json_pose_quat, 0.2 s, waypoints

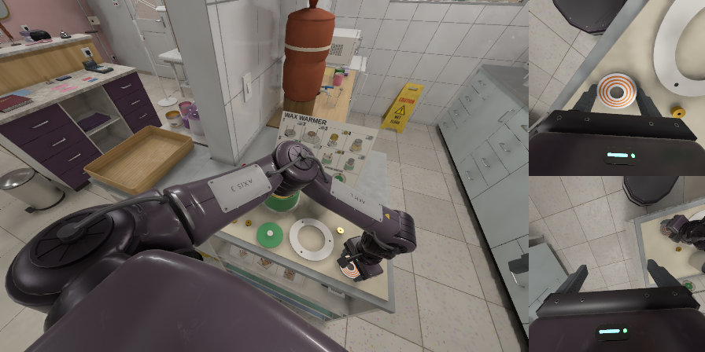R 458 -354 336, 0 0 -100, 0 100 0, 110. L 436 -107 23, 0 0 -100, 67 75 0, 70. Base. Head 34 48. Camera 122 40 692, 56 37 -74, 55 -83 0
{"right": {"position": [0.458, -0.354, 0.336], "rotation": [0.000, 0.000, -1.000, 0.001], "gripper": 0.110}, "left": {"position": [0.436, -0.107, 0.023], "rotation": [0.001, -0.357, -0.934, 0.001], "gripper": 0.070}, "base": [0.000, 0.000, 0.000], "head": [0.586, 0.837]}

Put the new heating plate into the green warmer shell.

{"left": {"position": [0.436, -0.106, 0.023], "rotation": [0.000, -0.356, -0.934, 0.001], "gripper": 0.065}}
